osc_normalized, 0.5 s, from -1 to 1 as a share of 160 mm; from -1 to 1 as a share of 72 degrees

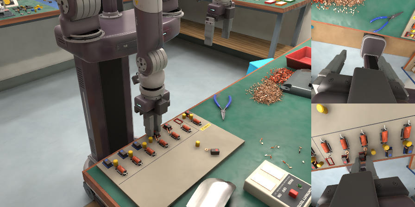R 352 -166 28, 0 0 -100, -1 -100 0, 19. L 289 216 202, -1 0 -100, 0 -100 0, 94. Base. Camera 819 -596 526, -61 58 -54, 69 72 -1

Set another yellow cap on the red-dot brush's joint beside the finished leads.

[0.013, -0.013, 0.137, 0.001, 0.003, -0.042, 0.60, 0.000, 0.000, 0.000, 0.000, 0.000, 0.000, -1.00, 0.000, 0.000, 0.000]
